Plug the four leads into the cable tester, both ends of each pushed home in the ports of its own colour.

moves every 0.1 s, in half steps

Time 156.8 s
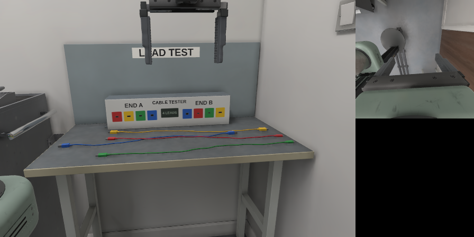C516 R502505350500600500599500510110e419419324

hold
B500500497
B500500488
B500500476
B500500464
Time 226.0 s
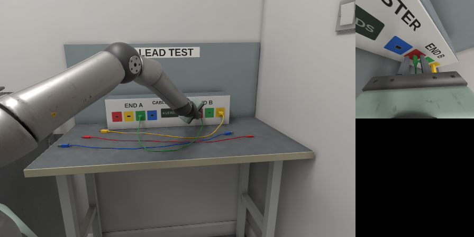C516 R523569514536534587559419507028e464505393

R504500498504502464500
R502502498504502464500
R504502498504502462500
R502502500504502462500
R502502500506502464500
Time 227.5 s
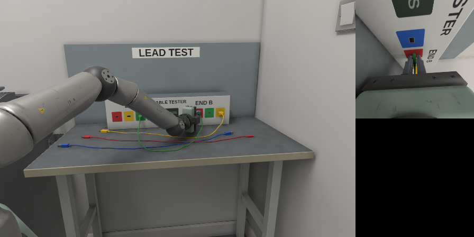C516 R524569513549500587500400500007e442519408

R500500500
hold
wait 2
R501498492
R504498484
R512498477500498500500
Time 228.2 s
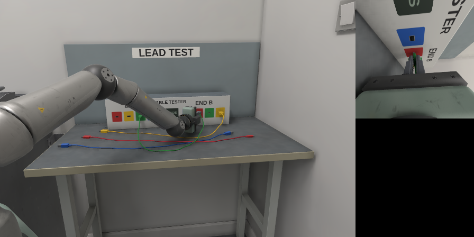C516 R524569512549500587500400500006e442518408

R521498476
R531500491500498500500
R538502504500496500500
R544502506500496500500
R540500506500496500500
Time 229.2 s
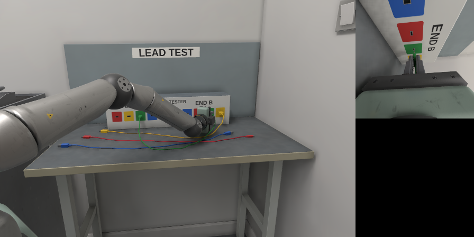C516 R538569511545500589500400500006e454524405

hold
R498500504500502500500
R497500508500504500500
R497500510500506500500
R499502508
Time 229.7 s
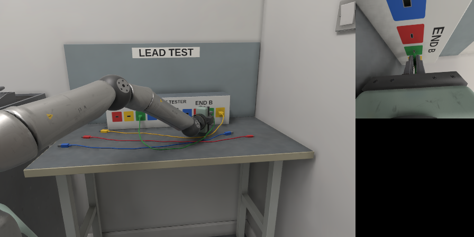C516 R538569513548500588500400500006e453525405

R499502510500502498500
R499500512
R492500517
R488500523
R483500528
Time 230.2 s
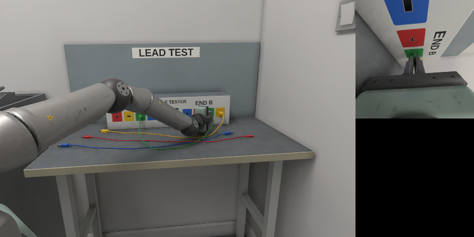C516 R537569515549499587499400500006e453528406

R483500526
R481500524
hold
hold
R493500513500498500500
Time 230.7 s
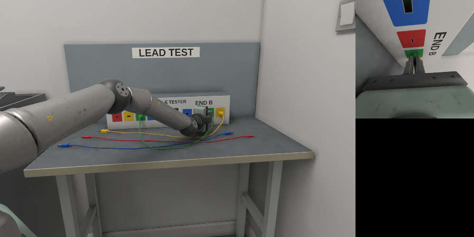C516 R537569515550499586499400500006e452528406

R500500504
R500498502500498500500
R498498504500498500525
hold
R498500504
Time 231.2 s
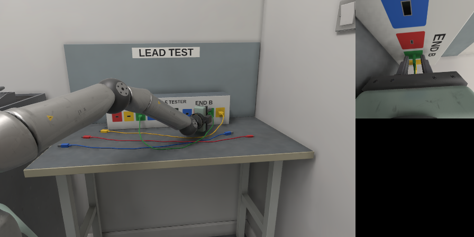C516 R537569516550499587499400499031e452528406

hold
R498500498
R489496491
R478494484
R469490473500502502500
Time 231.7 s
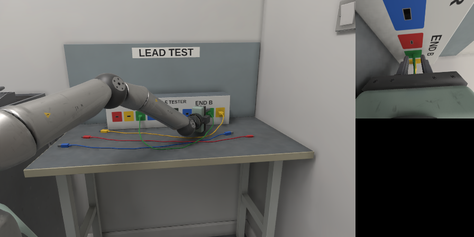C516 R534568513550499587499400500031e450524407

R463482466499502506500
R477468474500504518500
R493460485499506528500
R505458486499508534500
R510462485501510534500
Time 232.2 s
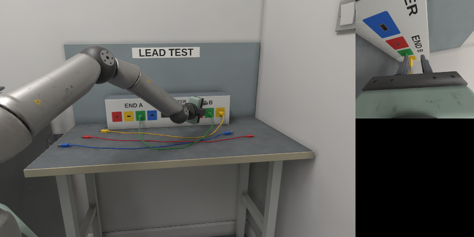C516 R530558506554511584522402499031e445506403

R520476484503514532500
R528490483505518533500
R532498479509520531500
R534502477509520529500
R534506477509520527500
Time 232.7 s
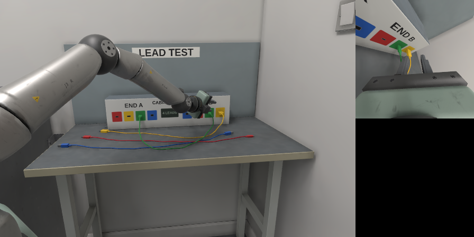C516 R538557501563523575548414486031e448500399

R535504475511522527500
R534504477511522527500
R534506477512522525500
R534508477512522525500
R532506479514522525500
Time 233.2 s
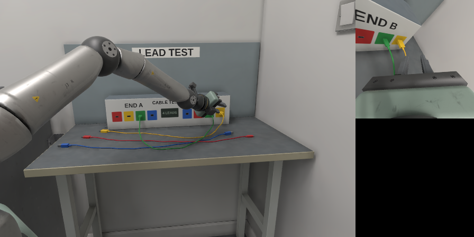C516 R548558494570531564563431464031e449501399

R534508477514524523500
R534512477514524523500
R532512477514524523500
R533512475514524522500
R530514477516524522500
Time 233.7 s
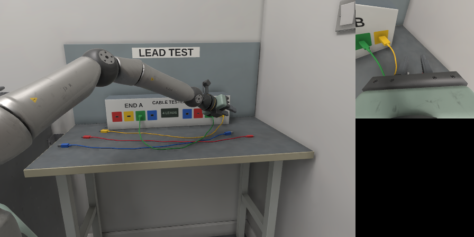C516 R557562488576540552565453441031e446508403

R532514477516526522500
R532516477516526520500
R528518481516526520500
R530516477516526520500
R530518479516526518497
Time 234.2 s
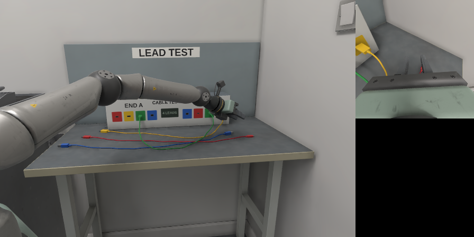C516 R566566482578548540555476420031e446522408

R532518477516526518500
R530518477516526518500
R530516477517526516500
R528516481517524514500
R520512486513518511500
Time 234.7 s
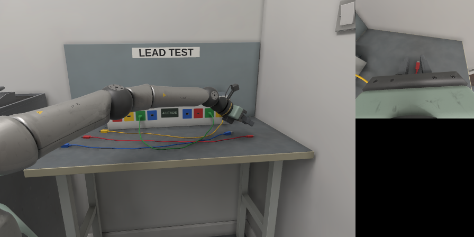C516 R574571476579555529536497407028e454532406

R511506491507512507500
R506502497504506502500
hold
R500500500
hold
R500502500
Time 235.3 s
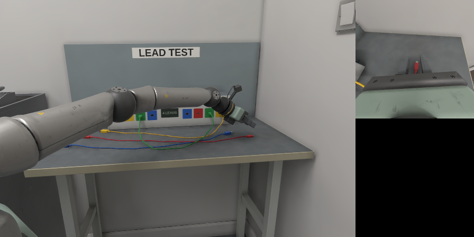C516 R575571475579556527532500405028e456534405

R500512500
R500526500
R500540500
R502546498
R502538500
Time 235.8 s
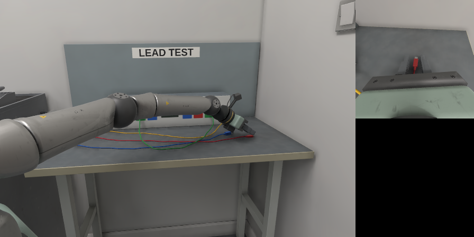C516 R575581475579556527532500405028e456538405

R500524500500500502500
R498512500
hold
hold
R500498500500500500471
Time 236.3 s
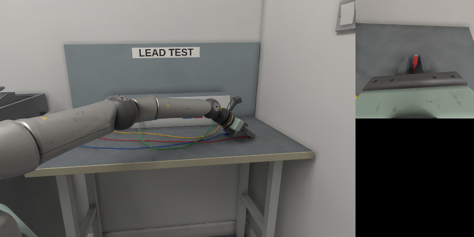C516 R575583475578556527532500405028e457540405

hold
R500500500
hold
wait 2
R500488500
R498472502500498500500
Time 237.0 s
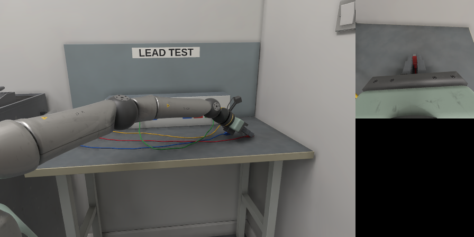C516 R575582475578556527532500405011e457539405

R491450505500494500500
R485438511500488500500
R472450517500476500500
R463472524500468500500e478426496
R455484528500466500500e491422487
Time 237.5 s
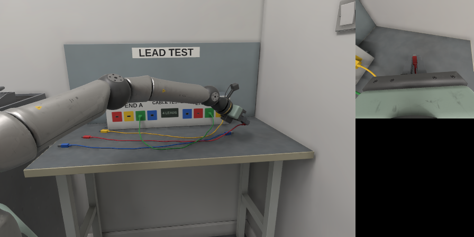C516 R569570479573556540548500412011e452523405

R455488528498464500500e507420475
R453486525500464500500e522420464
R453488527500464502500
R453488527498462502500
R453492527498462500500
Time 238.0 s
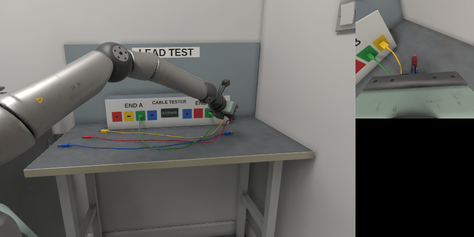C516 R556566486555556562575500434011e458503396

R451492527500462500500
R451496525500462500500
R453496523500464500500
R453500525500464500500
R453502525500464500500
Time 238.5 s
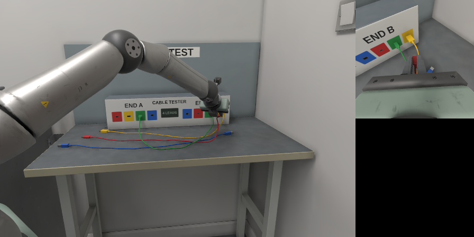C516 R543565494531556577593500463011e466499388

R452504521500464502500
R452504521500464502500
R451504523502464500500
R453506523500464500500e509532511
R455506526500466502500
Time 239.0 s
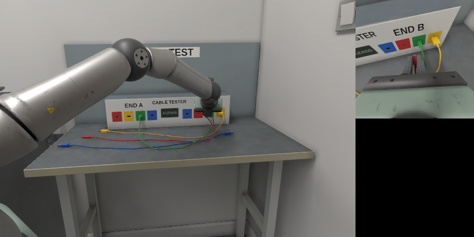C516 R529566500502556583600500497011e470505389

R462510536500476500500
R477512544500486500500
R488510541
R493508529502498500500
R496502516
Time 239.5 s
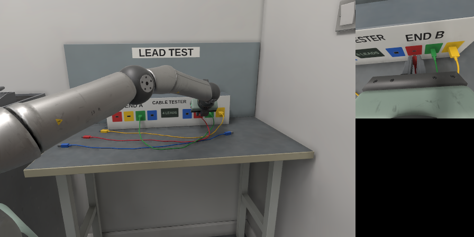C516 R523568510491556582599501511011e471520394

hold
hold
hold
hold
R502494502
R502492504500500502500
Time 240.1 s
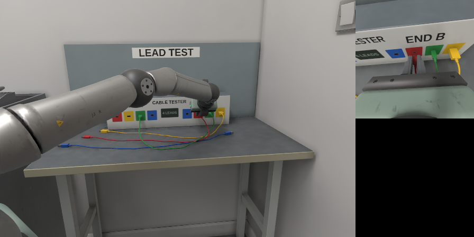C516 R523568511491556583599501511011e471521394

R500496504
hold
hold
R500502502500502500500
R499502506502502498500
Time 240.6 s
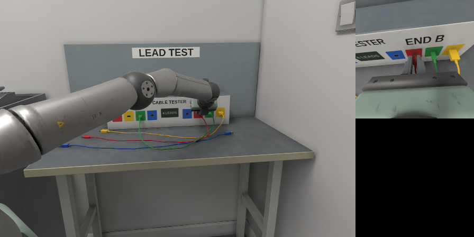C516 R523567512491556583599501510011e471523394

R499500510
R499500514500500500500
R494502519
R489504525502502500500
R487504525
